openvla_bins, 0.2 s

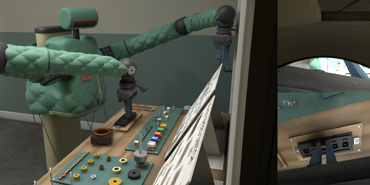R -45 94 1264, 3 94 33, -32 32 -89, 11. L 399 -155 1353, 1 96 29, -53 25 -81, 110. Camera 491, -1 -96 -29

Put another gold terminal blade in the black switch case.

128 130 129 123 127 130 19 128 128 128 128 128 128 255
